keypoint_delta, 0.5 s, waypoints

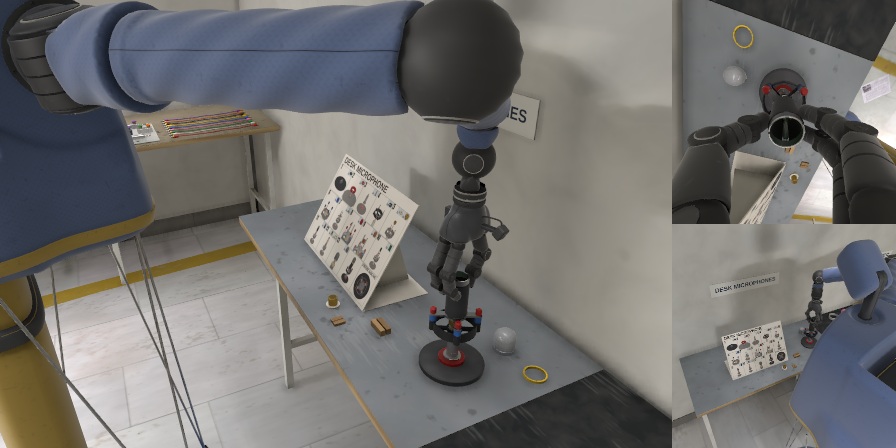R 233 589 890, -2 100 -2, -79 -3 -61, 35, tips 0 -29 176, 15 28 178, -15 30 178. Base. Camera 797, -1 45 89, 100 3 0

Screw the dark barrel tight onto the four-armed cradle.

R501500496493499459504500554t500511497i500490498m500490498 B500500500
